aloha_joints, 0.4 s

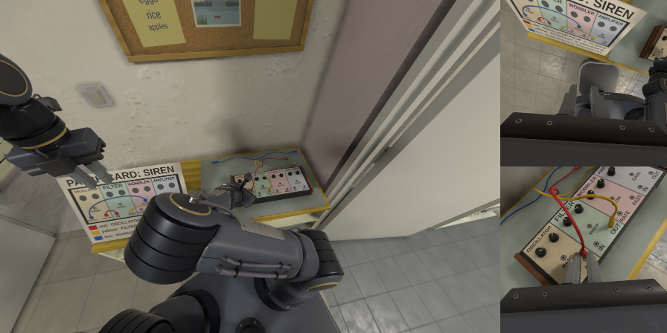R joints -74 68 -55 126 -26 19 120, 395 -177 96, 36 -56 -75, -87 -49 -5, 9. L joints -32 4 -11 85 -18 98 19, 374 206 430, 0 0 -100, 0 -100 0, 22. Torso joints 517. Base. Camera 42 -28 745, 58 -24 -77, -39 -92 0
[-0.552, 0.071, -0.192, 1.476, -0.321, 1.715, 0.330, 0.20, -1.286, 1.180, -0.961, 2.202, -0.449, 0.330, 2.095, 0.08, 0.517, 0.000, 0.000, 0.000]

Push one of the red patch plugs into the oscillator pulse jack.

[-0.552, 0.072, -0.193, 1.476, -0.321, 1.714, 0.329, 0.20, -1.275, 1.213, -0.950, 2.198, -0.440, 0.307, 2.108, 0.00, 0.517, 0.000, 0.000, 0.000]
